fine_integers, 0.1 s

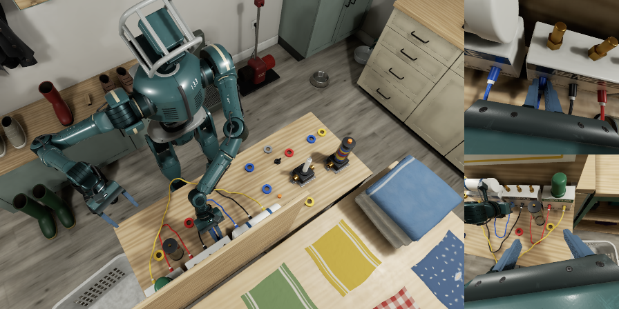R 368 -393 268, 61 21 -77, 32 -95 0, 84. L 576 -150 53, 65 -1 -76, -2 -100 0, 13. Base. Camera 862 -262 1264, -42 27 -87, 57 82 -1
36788,-39348,26820,-28148,-4660,-10264,8428,57596,-15007,5252,29381,-227,10934,1345,0,0,0

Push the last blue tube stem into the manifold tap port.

36718,-39346,26823,-28147,-4661,-10272,8428,57403,-15083,5272,29381,-227,10934,2945,20,-6,1
